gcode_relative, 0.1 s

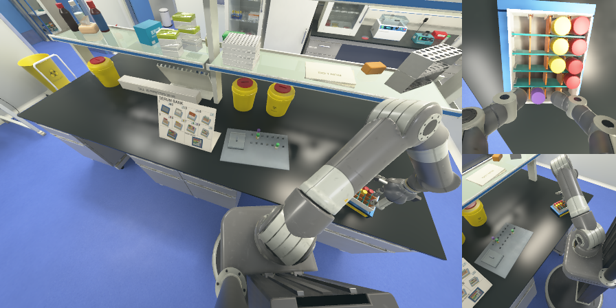R 228 -593 116, 5 -6 -100, 72 -69 8, 31, tips 0 -28 176, 30 123 159, 0 26 178, -30 121 160. Base. Camera 9 153 891, 56 -2 -83, -4 -100 0

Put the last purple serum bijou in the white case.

G91 G1 X16.7 Y15.5 Z1.6 A0.0 B-0.1 C-0.4 S32.3
